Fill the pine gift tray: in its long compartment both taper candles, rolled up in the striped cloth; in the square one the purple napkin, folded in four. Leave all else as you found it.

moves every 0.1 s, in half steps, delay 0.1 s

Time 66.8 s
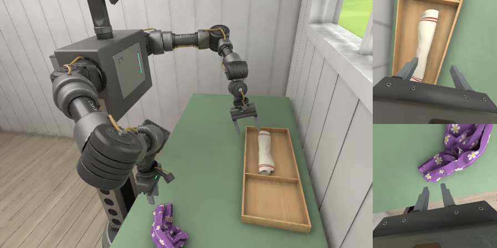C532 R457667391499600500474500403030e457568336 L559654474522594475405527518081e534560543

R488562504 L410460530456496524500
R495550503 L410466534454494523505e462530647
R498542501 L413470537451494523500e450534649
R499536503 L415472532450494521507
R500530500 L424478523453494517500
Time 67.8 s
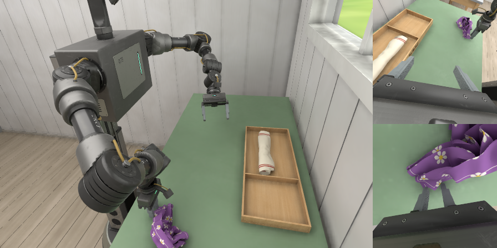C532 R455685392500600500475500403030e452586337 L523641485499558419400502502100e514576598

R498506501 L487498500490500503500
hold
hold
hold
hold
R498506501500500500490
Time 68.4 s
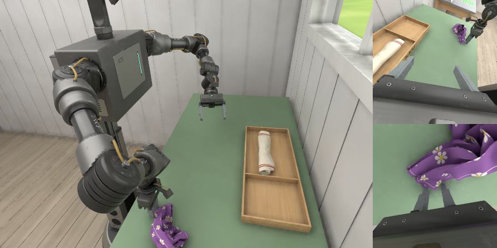C532 R455685392500600500475500403030e452586337 L521640485499553415400500502100e511579601

R499504503501500502490
R499504503501500502490
hold
hold
hold
R500504500498502501490
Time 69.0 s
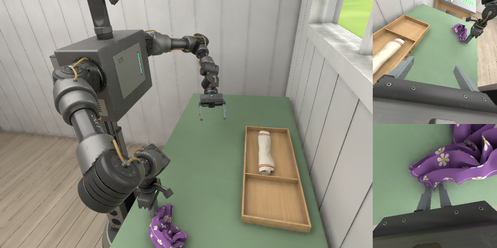C532 R455685393500600501475501403020e452586337 L521640485499553415400500502100e511579601

R501504502498502501490
R500504504500500500495
R501504506501500502495
R501504506
R501502506
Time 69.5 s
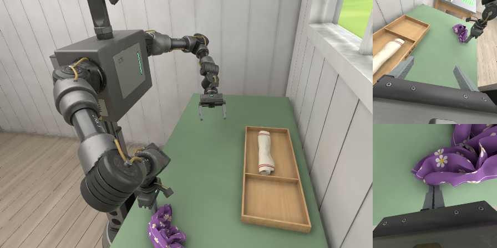C532 R455685393500600500474500403002e453586338 L521640485499553415400500502100e511579601

R501502506500500500500
hold
R500502504
R502498504
R502488504
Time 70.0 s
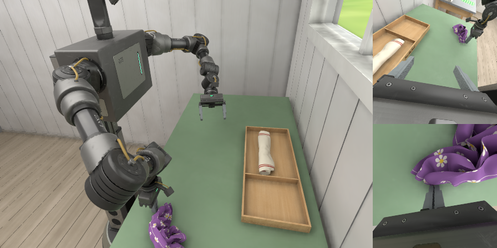C532 R455685394500600500474500403002e455587339 L521640485499553415400500502100e511579601

R503474501
R504460500
R506452499
R504454500
R502466499
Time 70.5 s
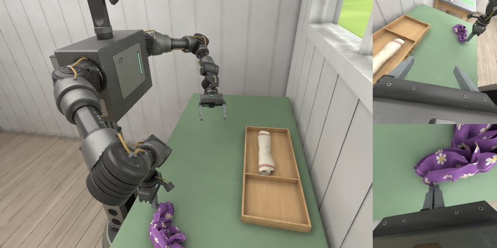C532 R456678395500600500474500403002e457582339 L521640485499553415400500502100e511579601

R502480499
hold
hold
hold
hold
R504488503499500503500e513484503
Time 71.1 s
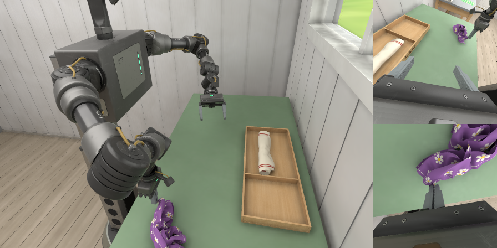C532 R457673395500600500474500403002e458578339 L521640485499553415400500502100e511579601

R511472504501500506500e517466503
R522446507504500512500e522442509
R529428508504500516500e523426506
R535412511505500518500e522416507
R535412511505500518500e515416508
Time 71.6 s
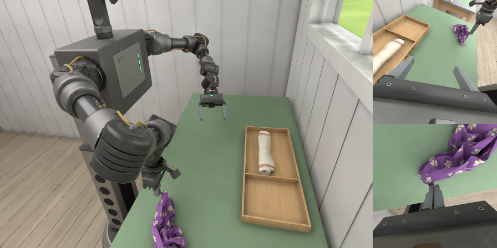C532 R460664396493600502474500403002e462568340 L521640485499553415400500502100e511579601

R539412511503502514500
R545412513503506510500
R551414517500512500500
R556420517496516493500
R558420518494518488500
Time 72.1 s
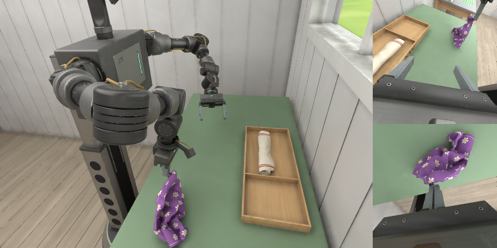C532 R472640399485599505469500405002e465549342 L521640485499553415400500502100e511579601

R561422518493520486500
R561424518493522486500e509426531
R564424519493524486500e507412541
R565428521495530489500e505418540
R569430521496536493500e506434542
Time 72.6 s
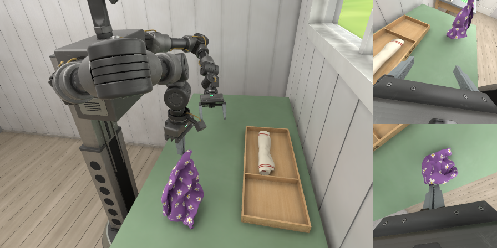C532 R487621403497600501452499412002e468530350 L521640485499553415400500502100e511579601

R573432521498544496500
R576434522499548498500
R574436523500550500500e514454549
R574438523500552500500e511446557
R572440522499550498500
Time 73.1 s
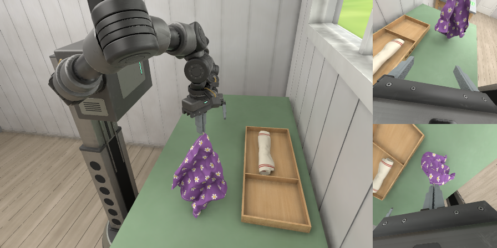C532 R505604409499600500422499438002e470517361 L521640485499553415400500502100e511579601

R569444521499550498500
R564450519499548498500e512468555
R557456516500544500500e510466555
R554460513500542500500e512476550
R547464514500540500500e515488542
